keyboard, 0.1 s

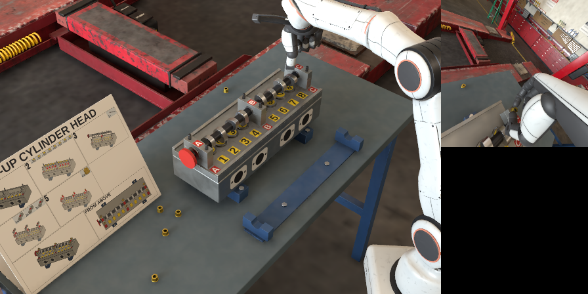R 203 991 1410, 0 100 0, 19 0 98, 6, tips 25 46 154, 25 83 157, 9 63 99, -14 58 88, -31 58 80. Base. Camera 1178, 0 68 73, 100 0 0

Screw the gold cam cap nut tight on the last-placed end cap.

> thumb -6 2 0 index 5 -1 0
